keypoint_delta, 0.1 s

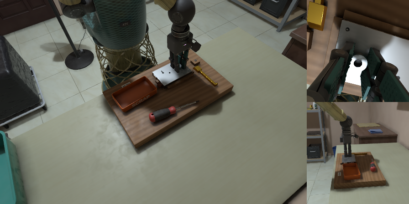R 71 564 576, 1 100 -1, -85 0 -53, 21. Base. Camera 640, -5 82 57, 100 6 0

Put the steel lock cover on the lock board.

R500498500482500489518500511 B500500500
